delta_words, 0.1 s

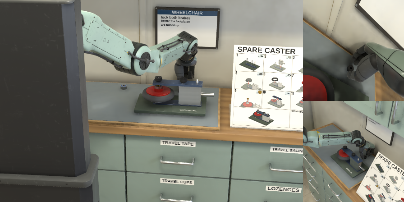R 120 845 1888, 0 100 0, 13 0 99, 35, tips 20 29 149, 31 83 150, 8 83 150, -13 48 78. Base. Camera 1788, 0 43 90, 100 0 0

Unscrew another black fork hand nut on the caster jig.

R up 39 near 2 cw 1 close 1t500500500i499500500m500499500r500500501 B500500500
